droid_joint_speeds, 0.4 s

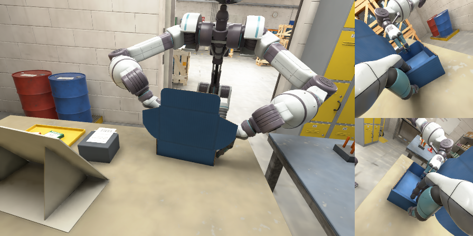R joints 86 45 -68 91 100 -68 -56, 711 -137 74, 0 1 -100, -5 100 1, 26, tips 22 34 153, 31 80 154, 6 79 154. L joints 80 43 -66 87 105 -58 -60, 727 98 31, 2 -18 -98, -4 98 -18, 3, tips 22 -47 152, 31 -70 153, 6 -71 153. Torso joints 460. Base. Camera 1394 99 498, -87 -23 -44, -28 96 6

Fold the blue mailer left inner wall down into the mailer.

[0.02, 0.01, 0.09, 0.25, 0.06, 0.05, 0.22, 0.80, 0.000, 0.005, 0.001, -0.003, 0.001, 0.002, 0.000, 0.000, 0.000, 0.00, 0.00, 0.00, 0.00, 0.00, 0.00, 0.00, 1.00, 0.000, 0.000, 0.000, 0.000, 0.000, 0.000, 0.000, 0.000, 0.000, 0.000, 0.000, 0.000, 0.000]
